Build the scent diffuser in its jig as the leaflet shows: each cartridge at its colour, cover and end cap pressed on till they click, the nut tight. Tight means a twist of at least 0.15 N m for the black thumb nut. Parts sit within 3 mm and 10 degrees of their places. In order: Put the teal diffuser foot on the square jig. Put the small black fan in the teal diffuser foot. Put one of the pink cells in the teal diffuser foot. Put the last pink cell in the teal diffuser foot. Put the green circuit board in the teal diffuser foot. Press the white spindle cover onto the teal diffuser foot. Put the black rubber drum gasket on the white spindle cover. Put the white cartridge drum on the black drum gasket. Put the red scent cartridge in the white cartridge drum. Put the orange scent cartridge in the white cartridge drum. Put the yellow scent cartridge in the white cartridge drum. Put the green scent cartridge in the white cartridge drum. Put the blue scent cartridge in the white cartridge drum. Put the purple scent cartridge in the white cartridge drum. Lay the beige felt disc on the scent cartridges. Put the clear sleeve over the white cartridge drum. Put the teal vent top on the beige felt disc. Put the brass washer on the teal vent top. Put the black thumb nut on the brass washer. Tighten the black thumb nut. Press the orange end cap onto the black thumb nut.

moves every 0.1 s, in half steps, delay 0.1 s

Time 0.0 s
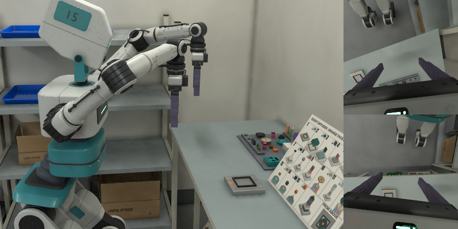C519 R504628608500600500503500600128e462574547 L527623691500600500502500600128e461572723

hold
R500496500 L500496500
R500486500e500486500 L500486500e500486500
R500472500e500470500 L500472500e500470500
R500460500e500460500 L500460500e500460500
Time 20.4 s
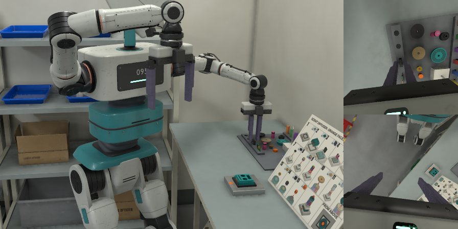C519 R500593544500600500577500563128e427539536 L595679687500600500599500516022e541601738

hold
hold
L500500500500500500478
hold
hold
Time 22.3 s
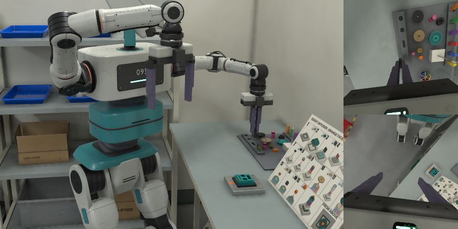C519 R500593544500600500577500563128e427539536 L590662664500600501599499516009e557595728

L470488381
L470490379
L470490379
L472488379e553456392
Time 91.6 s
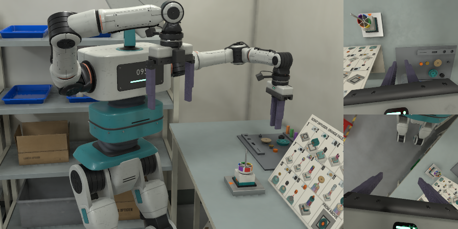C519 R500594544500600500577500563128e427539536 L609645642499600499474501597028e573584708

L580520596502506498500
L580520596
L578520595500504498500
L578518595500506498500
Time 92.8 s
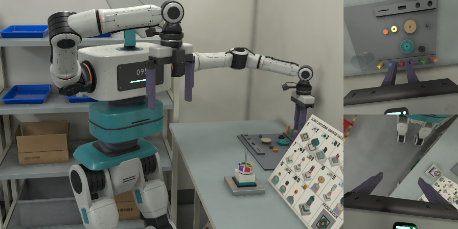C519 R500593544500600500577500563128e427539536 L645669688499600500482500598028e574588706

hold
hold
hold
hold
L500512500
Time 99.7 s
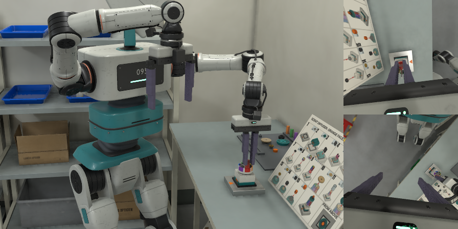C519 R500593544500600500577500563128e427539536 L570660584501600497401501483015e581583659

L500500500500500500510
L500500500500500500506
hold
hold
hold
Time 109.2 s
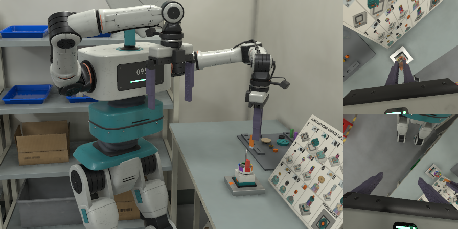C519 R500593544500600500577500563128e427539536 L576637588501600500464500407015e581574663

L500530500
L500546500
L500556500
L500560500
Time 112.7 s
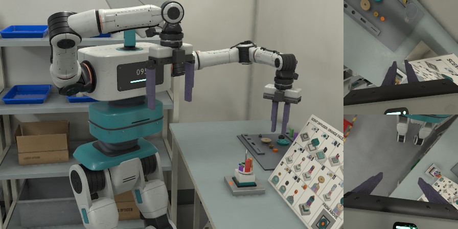C519 R500594544500600500578500563128e427539536 L607643621500600500593500464028e579580692

L569518572500400500500
L569518572502400500500
L569518572502400498500
L569518572500400498500e494502517
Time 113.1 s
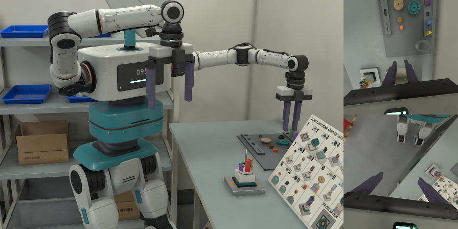C519 R500593544500600500577500563128e427539536 L622647637499600501592501540028e577583698

L569518570500400498500e499500506
L571516570500400498500e500502500
L569520570500400498500e503506494
L564532565500408498500e506508487
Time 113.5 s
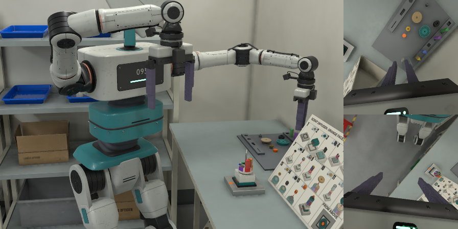C519 R500593544500600500577500563128e427539536 L636650652499600500546500589028e577583698

L557544556502422498500e507512477
L537560537502448498500e507516479
L520570519500472498500e506518485
L507558505
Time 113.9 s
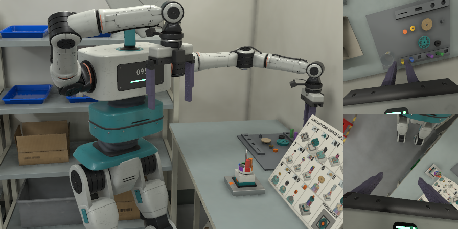C519 R500594544500600500578500563128e427539536 L647662664499600500487500599028e579587693

L502538500500498498500
L500518498
L500506498
hold
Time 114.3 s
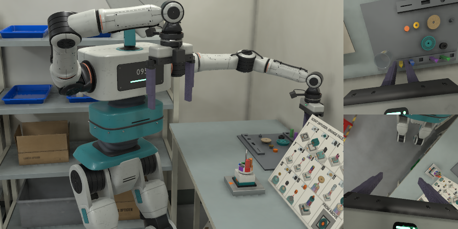C519 R500593544500600500577500563128e427539536 L648669665500600500484500599028e579588692

L500500500
hold
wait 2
L502512500500498500500
L504526501
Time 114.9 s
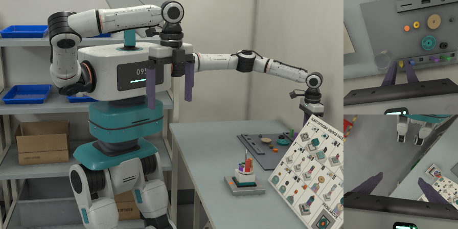C519 R500593544500600500577500563128e427539536 L648669665500600500485500599028e579589692

L502530500
L500524500
L500512500
L500504500
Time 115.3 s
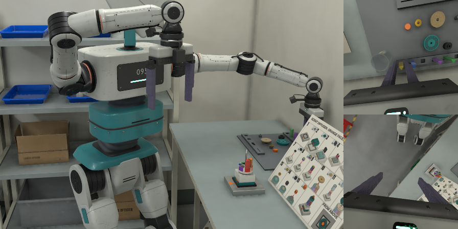C519 R500593544500600500577500563128e427539536 L648675665500600500484500599028e580591690

hold
L500500500500498500479
hold
hold
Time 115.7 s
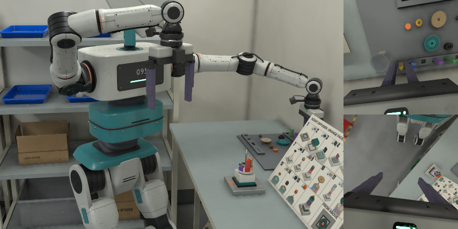C519 R500593544500600500577500563128e427539536 L648675665500600500483500599028e580591690

hold
hold
hold
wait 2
L500484500
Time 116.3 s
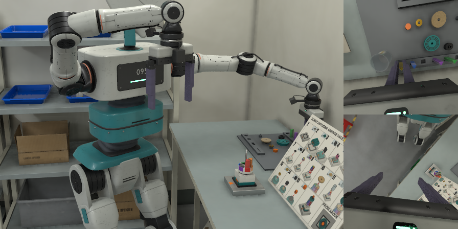C519 R500593544500600500577500563128e427539536 L648675665500600500483500599015e580591690

L500462500
L500430500
L496404497500504500500
L482392485500518502500
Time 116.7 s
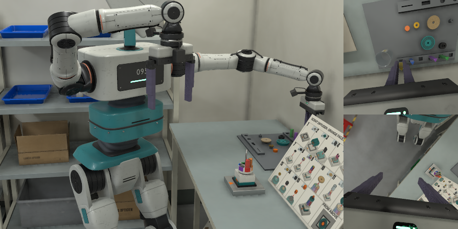C519 R500593544500600500577500563128e427539536 L648661665501600500484500599015e579586694

L464396469500536502500e494464517
L441420445502560502500e489474523
L421446429502580502500
L412462419500588502500
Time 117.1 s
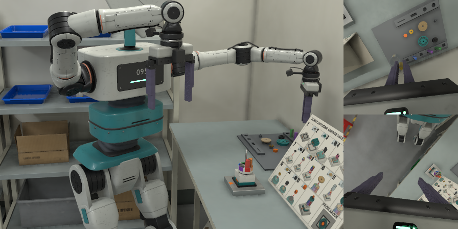C519 R500593544500600500577500563128e427539536 L639644656501600500519500598015e577582698

L408470417499592504500
L407472414501594504500
L407472414502594502500
L407472414500594502500e508482471
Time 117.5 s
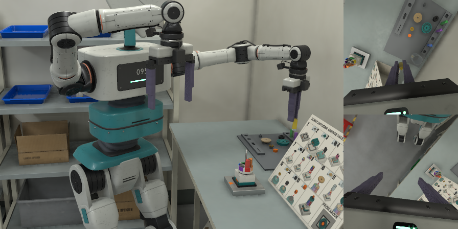C519 R500594544500600500577500563128e427539536 L617636635501600501583499556015e577580697

L407472414499594504500e509478461
L407470416499592504500e511476451
L409472417500592502500e510474445
L408472417500592500500
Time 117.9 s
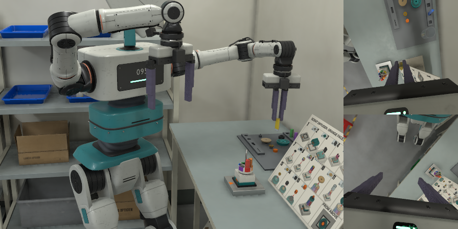C519 R500593544500600500577500563128e427539536 L597629616500600502599500488015e579575687

L410474417500590502500
L418484424502584502500
L428502434500574500500
L448532452498552500500e500498458
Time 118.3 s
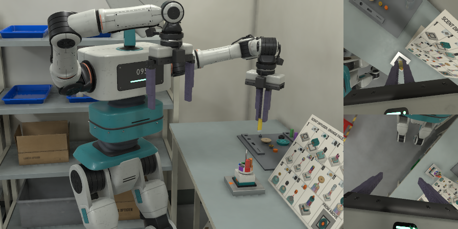C519 R500593544500600500577500563128e427539536 L581625601501600503576501435015e581571675

L471556474500528502500
L489554490500512502500
L498538498
L502518500
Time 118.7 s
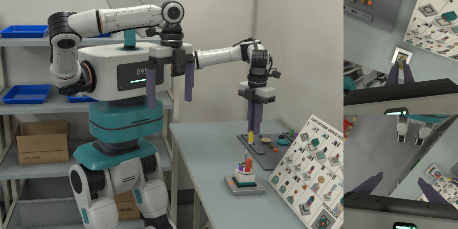C519 R500593544500600500577500563128e427539536 L575636595501600502562501421015e581574669

hold
L500500500
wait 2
L500514500
L500530500
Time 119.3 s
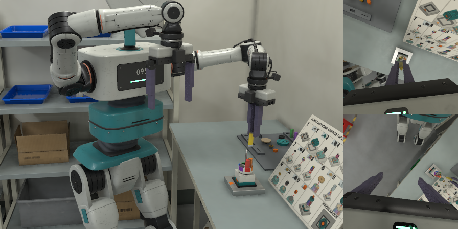C519 R500593544500600500577500563128e427539536 L575637595501600502562501421015e581575669

L502546500
L500556500
L500558500
L500556500
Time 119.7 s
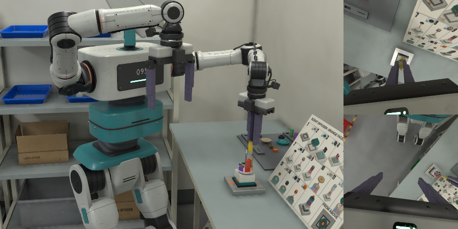C519 R500593544500600500577500563128e427539536 L575646595501600502562501421015e582578669

L500546500e501508496
L500534500e500504498
L500526500
L500524502
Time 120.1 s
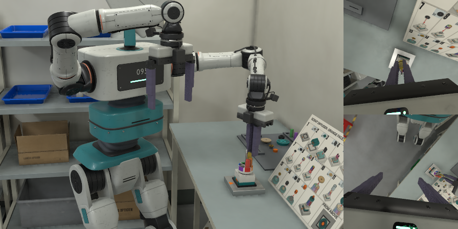C519 R500593544500600500577500563128e427539536 L575657595501600502562501421015e582581668

L502514500
hold
hold
L500500500500500498500
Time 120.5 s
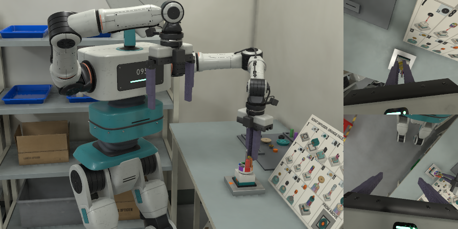C519 R500593544500600500577500563128e427539536 L575660596501600502562501421015e582582668

hold
hold
L500500500500500500510
L500500500500500500506
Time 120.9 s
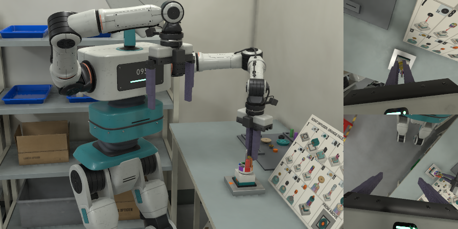C519 R500593544500600500577500563128e427539536 L575660595502600502562500421015e582582668

hold
hold
hold
hold
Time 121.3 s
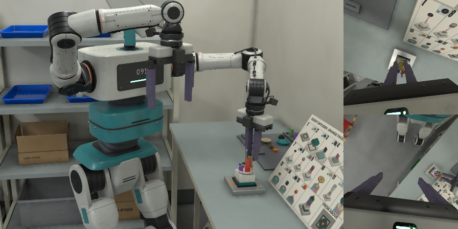C519 R500593544500600500577500563128e427539536 L575660596502600502562500422021e582582668

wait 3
L500484500
L500462500
L502430502
L503408506500496500500
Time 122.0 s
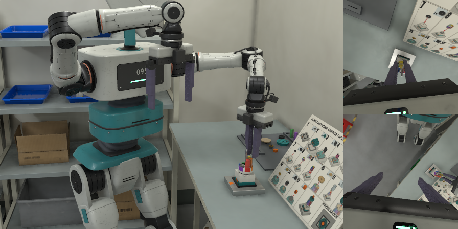C519 R500593544500600500577500563128e427539536 L575656595502600502562500421021e582581669

L513412522500484500500
L528432546502470500507
L544468575500452502500e494494572
L557500597500436502500e491512596
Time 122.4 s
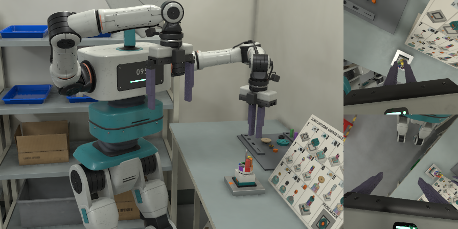C519 R500594544500600500577500563128e427539536 L579637603502600502574500433021e581576680

L562514605500430500500e484522599
L562518607502430500500
L564520608502428500500
L564520608500428500500
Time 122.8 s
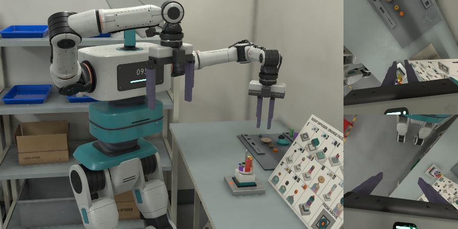C519 R500594544500600500577500563128e427539536 L591639624500600501596500474028e578580696

L564518608500430500500
L564518608502430500500
L564518606502428498500
L564518606500428498500
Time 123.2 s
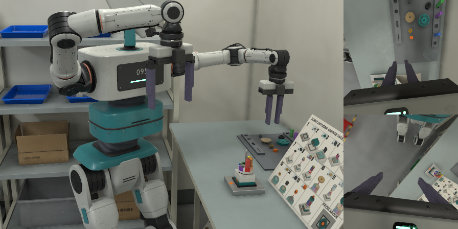C519 R500593544500600500577500563128e427539536 L607644651498600501594501535028e568587715

L564518608500430498500
L566520608502430498500
L566518606502428498500
L564518606500428498500
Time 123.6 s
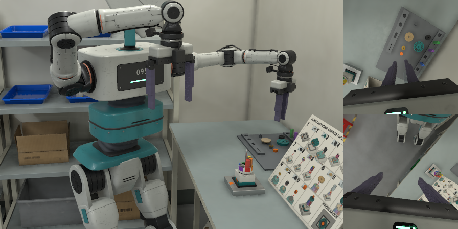C519 R500593544500600500577500563128e427539536 L621648675499600500561501579028e563589722

L564518606500430498500e494506503
L564520606502430498500e503502492
L563530600502434498500e510496485
L557542587502442498500e517492478
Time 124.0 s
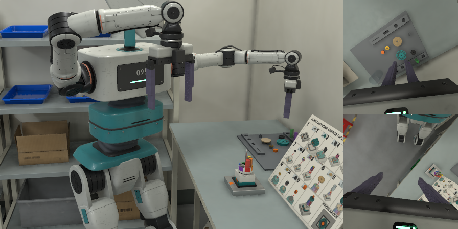C519 R500593544500600500577500563128e427539536 L634653699499600499510501599028e564590721

L538558558502460498500e517496478
L522568529503480496500
L511558512503492496500
L506538503
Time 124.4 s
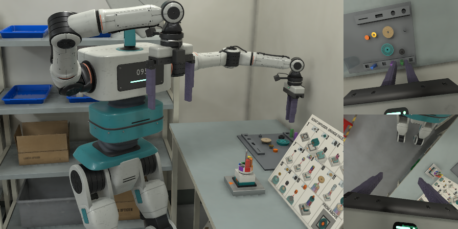C519 R500594544500600500577500563128e427539536 L641664710499600500485500599028e567589717

L502518500
hold
hold
hold
